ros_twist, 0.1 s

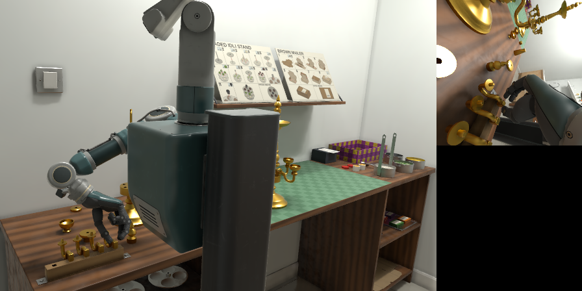R 353 42 67, -50 -4 -87, 2 -100 4, 17, tips 15 31 124, 24 63 126, 6 63 125, -10 40 66, -21 39 60. Base. Camera -524 414 534, 75 -63 -21, -63 -77 5

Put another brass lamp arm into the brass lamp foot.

twist: {linear: {x: 0.006, y: -0.008, z: -0.035}, angular: {x: 0.00, y: 0.00, z: 0.00}}
gripper: {position: 0.016}
thumb: {thumb_x: 0.000, thumb_y: 0.000, thumb_z: 0.000}
index: {index_x: 0.000, index_y: 0.000, index_z: 0.000}
middle: {middle_x: 0.000, middle_y: 0.000, middle_z: 0.000}
ring: {ring_x: 0.000, ring_y: 0.000, ring_z: 0.000}
little: {little_x: 0.000, little_y: 0.000, little_z: 0.000}
cmd_vel: {linear: {x: 0.000, y: 0.000}, angular: {z: 0.00}}
